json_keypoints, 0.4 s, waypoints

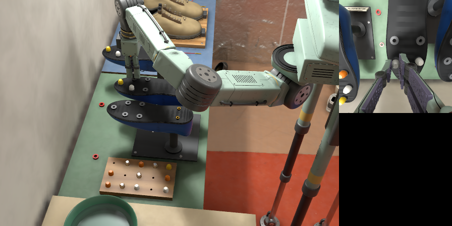R 718 -72 967, 0 0 -100, -2 100 0, 14. Base. Camera 467 1027 1869, 9 -71 -70, -99 -12 0
{"arm": {"points": [718.5, -72.3, 1087.3, 718.8, -89.3, 967.3, 718.2, -55.4, 967.3]}, "base": [0.0, 0.0, 0.000]}

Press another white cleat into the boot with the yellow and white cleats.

{"arm": {"points": [718.0, -72.0, 1070.8, 718.3, -82.1, 950.8, 718.0, -61.9, 950.8]}, "base": [-0.1, 0.1, 0.000]}
